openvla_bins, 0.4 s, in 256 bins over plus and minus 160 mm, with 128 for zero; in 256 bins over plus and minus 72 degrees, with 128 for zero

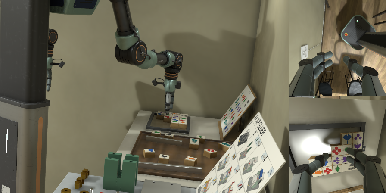R 107 54 2083, -6 93 37, 13 -36 92, 43, tips 0 -31 146, 12 29 147, -12 29 147. L -448 -35 2045, -9 97 21, 1 21 -98, 25, tips 0 22 145, 12 -21 146, -12 -21 146. Base. Camera 560, 9 -97 -21

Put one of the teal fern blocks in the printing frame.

133 129 120 127 134 129 97 128 125 128 128 131 128 128 131 128 128 128 128 128 128 128 52 128 128 128 128 128 128 128 128 128 128 128 128
